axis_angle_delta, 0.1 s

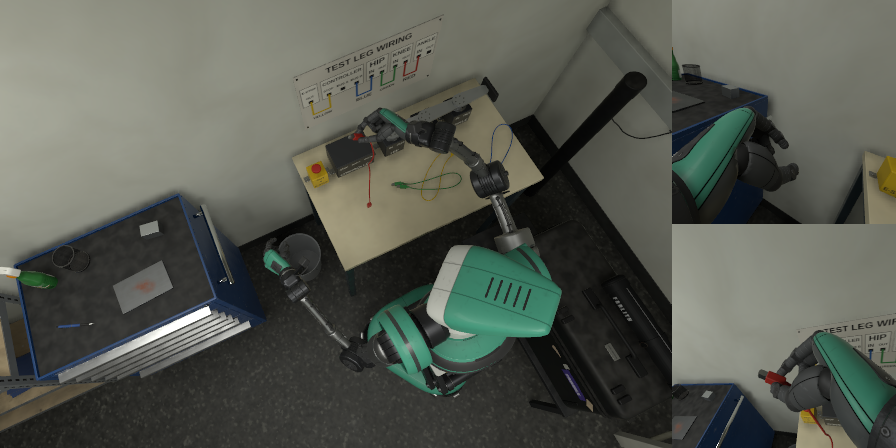R 547 56 619, 24 81 -54, 97 -20 12, 2, tips 17 34 124, 16 57 126, 6 45 63, -10 43 56, -22 42 51. L 531 400 198, 67 -38 -64, -67 -67 -31, 12, tips 15 -28 125, 15 -66 125, 6 -44 74, -10 -40 66, -22 -39 59. Base. Camera 35 339 1620, 31 -10 -95, -47 -88 -6

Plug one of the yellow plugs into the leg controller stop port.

right position: -0.2 4.5 -0.2; rotation: 0.00 0.01 1.00 1.5; gripper: 0.0; thumb: 0.1 1.3 -0.4; index: 0.2 -1.3 -0.5; middle: 0.0 0.0 0.0; ring: 0.0 0.0 0.0; little: 0.0 0.0 0.0
left position: 0.0 0.0 0.1; rotation: 0.31 -0.90 -0.31 0.1; gripper: 1.2; thumb: 0.0 0.0 0.0; index: 0.1 0.0 0.0; middle: 0.0 0.0 0.1; ring: 0.0 0.0 0.0; little: 0.1 0.0 0.0
base: 0.0 0.0 0.0
